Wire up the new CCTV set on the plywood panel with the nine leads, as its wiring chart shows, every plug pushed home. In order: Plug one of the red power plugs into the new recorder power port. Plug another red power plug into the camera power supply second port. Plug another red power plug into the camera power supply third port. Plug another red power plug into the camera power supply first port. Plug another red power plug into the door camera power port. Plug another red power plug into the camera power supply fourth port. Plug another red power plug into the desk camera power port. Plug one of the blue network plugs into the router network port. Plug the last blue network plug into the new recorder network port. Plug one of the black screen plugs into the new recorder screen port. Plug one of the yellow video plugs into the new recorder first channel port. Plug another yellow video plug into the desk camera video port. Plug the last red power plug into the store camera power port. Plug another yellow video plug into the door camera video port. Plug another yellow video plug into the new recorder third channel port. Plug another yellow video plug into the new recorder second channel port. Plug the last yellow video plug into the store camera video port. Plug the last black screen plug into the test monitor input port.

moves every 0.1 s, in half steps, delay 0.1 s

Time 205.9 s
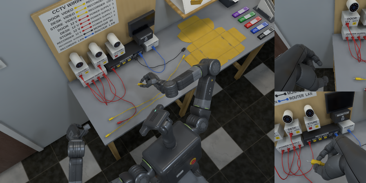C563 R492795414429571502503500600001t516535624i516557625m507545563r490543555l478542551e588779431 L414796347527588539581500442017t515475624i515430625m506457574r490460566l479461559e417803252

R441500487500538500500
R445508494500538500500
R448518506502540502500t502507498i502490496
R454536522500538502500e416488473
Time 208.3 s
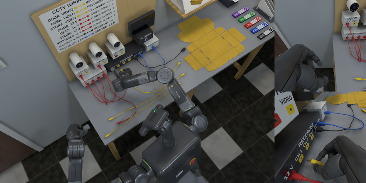C563 R460850470463571560585500553001t517535624i517556624m507545563r490543555l478542551e530794426 L414796347527588539581500442017t515475624i515430625m506457574r490460566l479461559e417803252

Rt501509497
Ri501491497
R500498504498496500500
R499498516498490500500
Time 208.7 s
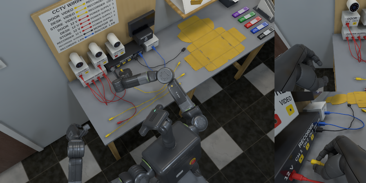C563 R460850470463570560585500553002t517534624i517556625m507545563r490543555l478542551e530794426 L414796347527588539581500442017t515475624i515430625m506457574r490460566l479461559e417803252

R498496522498490500500e511514513
R497498516e505522512
R497500510e494518504
R497498510e490510499
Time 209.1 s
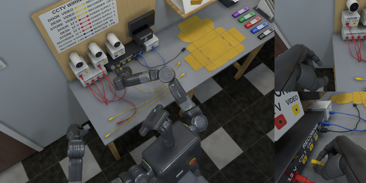C563 R458850473460571557582500558002t517534624i516557625m507545563r490543555l478542551e532796428 L414796347527588539581500442017t515475624i515430625m506457574r490460566l479461559e417803252

R497496508e492508499
R498496506
R500500504
R500498504
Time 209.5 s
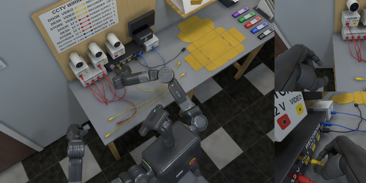C563 R457850475460571557582500557001t517534624i516557625m507545563r490543555l478542551e531798429 L414796347527588539581500442017t515475624i515430625m506457574r490460566l479461559e417803252

R500498502t502511497i502488496
Rt502514496i502486495
Rt502516495i503484493
Rt503520493i504480491
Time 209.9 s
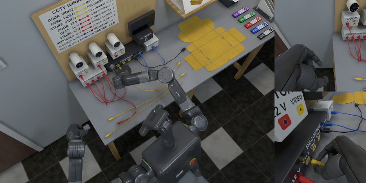C563 R457850475460571557582500558001t516534624i516556625m507545563r490543555l478542551e531798428 L414796347527588539581500442017t515475624i515430625m506457574r490460566l479461559e417803252

R502496502t503522492i504479490
R500494504t503525489i505476488
R498494506498504502500t503527488i505474487
R496496506496510506500t504528488i506474486
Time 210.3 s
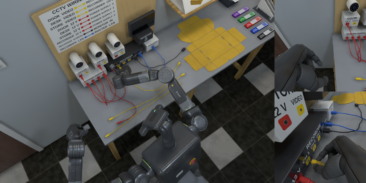C563 R457849475460571557582500558000t516535624i516556624m507545563r490543555l478542551e531798428 L414796347527588539581500442017t515475624i515430625m506457574r490460566l479461559e417803252

R496498506495512508500
R495500508495512508500
R495498510494510506500
R495498512496510506500
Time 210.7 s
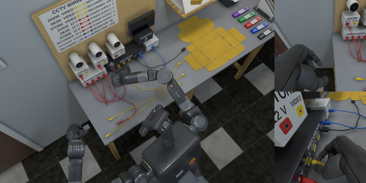C563 R456849476461572558586506551000t515535624i516556624m507545563r490543555l478542551e529799428 L414796347527588539581500442017t515475624i515430625m506457574r490460566l479461559e417803252

R493500515498508506500
R491502515
R495500510500502502500
Rt508527488
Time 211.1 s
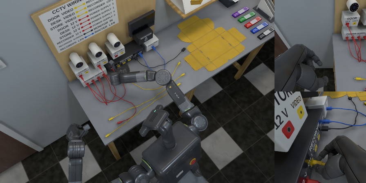C563 R455849477461572558588509547000t514536624i516556624m507545563r490543555l478542551e527800426 L414796347527588539581500442017t515475624i515430625m506457574r490460566l479461559e417803252

hold
hold
R500500502
R504498498500500500500t506521492i504479491
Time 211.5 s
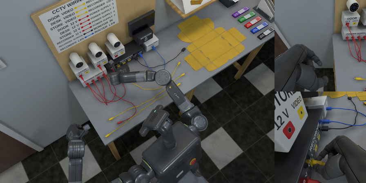C563 R455849477462572558588510546000t514536624i516556624m507545563r490543555l478542551e526801426 L414796347527588539581500442017t515475624i515430625m506457574r490460566l479461559e417803252

Rt502507498i501493498
Rt499500500i500501500
Rt499499500
Rt500498500i500501500
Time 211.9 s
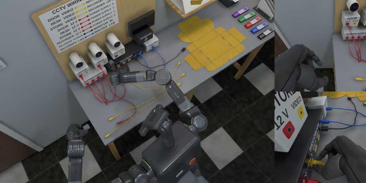C563 R455848477462572558588509546002t514534624i516558625m507545563r490543555l478542551e527800427 L414796347527588539581500442017t515475624i515430625m506457574r490460566l479461559e417803252

Rt500498500i500501500
Rt500494500i499505500m500500502r500499501l500499501
Rt501493500i499509500m500500504r500499502
Rt501495500i499507500m500500505r500499505l501498505
Rm500499504r500499504l501499504
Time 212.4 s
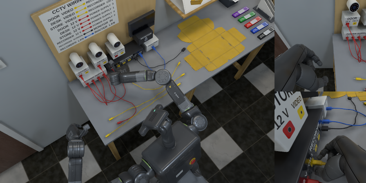C563 R455849477462572558588509546010t514529624i515564625m507545565r490542557l478541551e527800427 L414796347527588539581500442017t515475624i515430625m506457574r490460566l479461559e417803252

Rm500500503r500499507l501499506
Rm500498505
Rr500499504l500499503
R504498498m499499503r500500502
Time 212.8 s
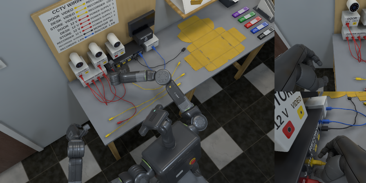C563 R455849477462572558588509546014t514527624i515568625m507544570r490541564l479540558e527800426 L414796347527588539581500442017t515475624i515430625m506457574r490460566l479461559e417803252

Rm499501502r500500501l500500501
hold
hold
R515484483t501499500i500501500
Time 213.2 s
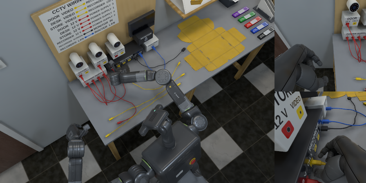C563 R455849477462572558588509546014t514526624i515568625m506543573r490540566l478539559e527800427 L414796347527588539581500442017t515475624i515430625m506457574r490460566l479461559e417803252

R527472460500498500500
R537462437500494500500 L504496500
R544460420500490500500
R543460410500484500500
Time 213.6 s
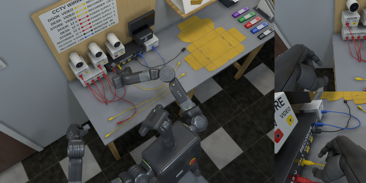C563 R461843467460571557587509549016t515526624i515569625m506544574r490540566l479539559e532795428 L414796347527588539581500442017t515475624i515430625m506457574r490460566l479461559e417803252

R541464406500480500500i500499500e546452500
R541466404500478500500e537438485
R540464402500478500500e535442483
R538464401500476500500e532444479
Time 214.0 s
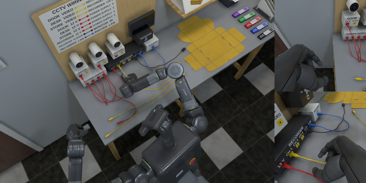C563 R468836447452571552579509561015t515526624i515568625m506544574r490540566l479539559e542784428 L414796347528588539581500442017t515475624i515430625m506457574r490460566l479461559e417803252

R536470401500472500500e528444472
R527478406502468498500e524452476
R517484414502464498500e519470484
R506492427502462500500
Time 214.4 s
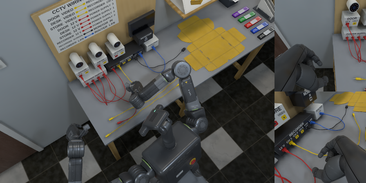C563 R474830427442570542564508576015t515526624i515568625m506544574r490540566l479539559e549772423 L414796347527588539581500442017t515475624i515430625m506457574r490460566l479461559e417803252

R497500440502462500500
R488506453502462500500e507510511
R483508461502460500500e507520517
R479512468502462500500e505520518
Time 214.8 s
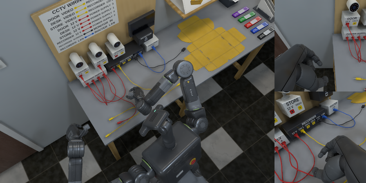C563 R472831415433570526541506591015t515526624i515568625m506544574r490540566l479539559e551771423 L414796347527588539581500442017t515475624i515430625m506457574r490460566l479461559e417803252

R478514470502462500500e505516514
R478514470502462500500e507514513
R478514470502462500500e509514515
R478514472502462502500
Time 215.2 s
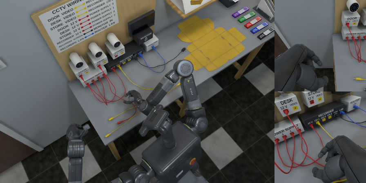C563 R467834407429570507514504599015t515526624i515568625m506544574r490540566l479539559e552775426 L414796347527588539581500442017t515475624i515430625m506457574r490460566l479461559e417803252

R478514472502462502500
R478514472502462500500
R476514470502462500500
R476514472502462500500
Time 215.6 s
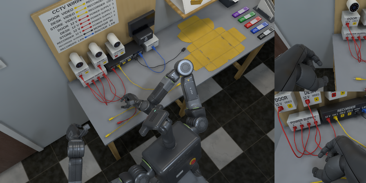C563 R461837401430570489487503599015t515526624i515568625m506544574r490540566l479539559e554779429 L414796347527588539581500442017t515475624i515430625m506457574r490460566l479461559e417803252

R476514472502462500500
R476512472502464502500e501518510
R476512472502464502500
R480512474502468502500
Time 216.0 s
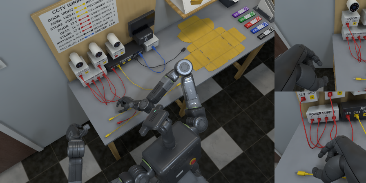C563 R456841394435570472461501592015t515526624i515568625m506544574r490540566l479539559e554783432 L414796347527588539581500442017t515475624i515430625m506457574r490460566l479461559e417803252

R484514479500474500500
R491524489500484500500
R498532494
R502524498500498500500
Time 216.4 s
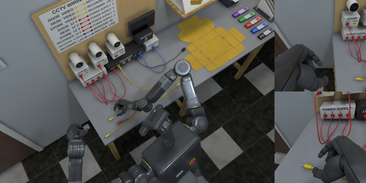C563 R453845390440571462447500585015t515526624i515568625m506544574r490540566l479539559e553787434 L414796347527588539581500442017t515475624i515430625m506457574r490460566l479461559e417803252

hold
hold
R485508491504500498500
R467520483506500494500e446494480
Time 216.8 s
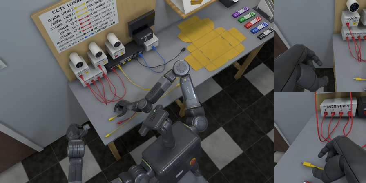C563 R452848390441571462446500584015t515526624i515568625m506544574r490540566l479539559e552790435 L414796347527588539581500442017t515475624i515430625m506457574r490460566l479461559e417803252

R458528477505500492500
R462528479505502492500t500501500i500498500
R477530486504502494500t500507500i500493500
R490524495t500506500
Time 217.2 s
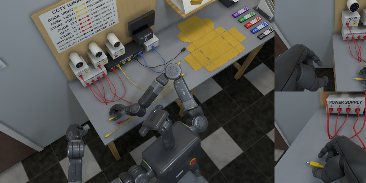C563 R444854385445576465447500585014t515526624i515568625m506544574r490540566l479539559e540790430 L414796347528588539581500442017t515475624i515430625m506457574r490460566l479461559e417803252

R500514498t500506499i500494499r500500499l500500499
Rt500499500i500499500r500500501l501500500
Rt499502500i500496500
Rr500500501l500500501
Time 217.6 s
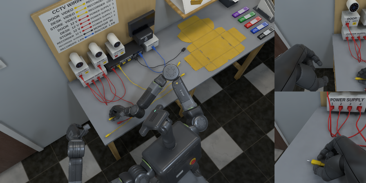C563 R443856385445576466447500585006t516532624i516562625m506544574r490540566l479539559e537792429 L414796347527588539581500442017t515475624i515430625m506457574r490460566l479461559e417803252

Ri500496500
Rt499503500
Rt499504500
Rt499503499i500495498r500500499
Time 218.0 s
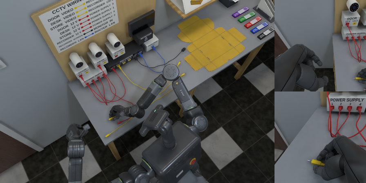C563 R443856385445576466447500585003t516533624i516559626m506544574r490540567l478539560e537792429 L414796347527588539581500442017t515475624i515430625m506457574r490460566l479461559e417803252

R502502500t500512496i502486495m500500498r500500497l501500498
Rt501520492i504479491m500500497
Rt501522491i504479490m500500497r500500497l501500497
R502500500m500500497r500500497
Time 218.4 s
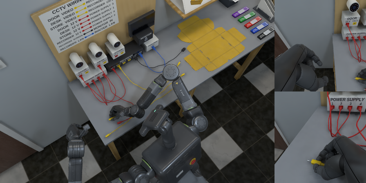C563 R443857385445576465447500585000t517535624i517556625m506544572r490540564l479539558e537792429 L414796347527588539581500442017t515475624i515430625m506457574r490460566l479461559e417803252

R502500500502500500500m500500497r500500497l501500497
Ri503479491m500500497r500500497
Rm500500497r500500497l500500498
R502486500m500500497l500500498
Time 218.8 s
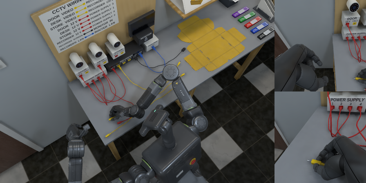C563 R443857385445576466447500585000t517535623i516556625m506544568r490540560l480539555e537792429 L414796347527588539581500442017t515475624i515430625m506457574r490460566l479461559e417803252

R504462500t501521492m500500497r500501497l500500498
R506442506500506502500t501517494i503482493m500500497l500501498e519458490
R515438513500518502500t501509497i502490496m500500497e515454483
R520446519500528502500t500506498i501493497m500501498r499501499l500501499e509460481
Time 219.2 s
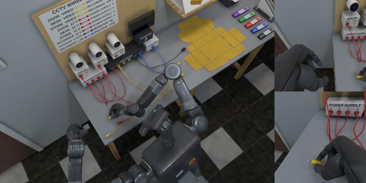C563 R444849386444576468450499586000t516535623i516556625m506544564r491541557l479540552e539787428 L414796347527588539581500442017t515475624i515430625m506457574r490460566l479461559e417803252

R520460522500534502500l500501499
R520474522500534502500i501493498r499501499
R518478521500530502500t501510497i502490497r500502499l500501499
R513482517500524500500t501509498i501491497
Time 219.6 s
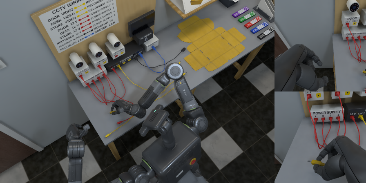C563 R447841391437575482471499596002t516534623i516557625m506545563r490542556l478541551e540780425 L414796347527588539581500442017t515475624i515430625m506457574r490460566l479461559e417803252

R511486513500518500500
R509490507500512502500
R506494504
R504496502502502500500
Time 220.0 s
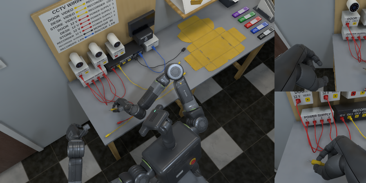C563 R449839394434575489482499598002t516534624i516557625m506545563r490543556l478542551e539778423 L414796347527588539581500442017t515475624i515430625m506457574r490460566l479461559e417803252

Ri501492497
Rt501508497
B500501500
B503508496
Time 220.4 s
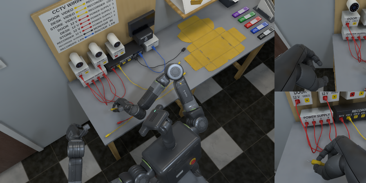C563 R449839394435575490483498599002t516534624i516557625m506545563r490543556l478542551e539778423 L414796347527588539581500442017t515475624i515430625m506457574r490460566l479461559e417803252

B509521490
B516534483
R492502497t501509498i501491497 B520544479
B523550477
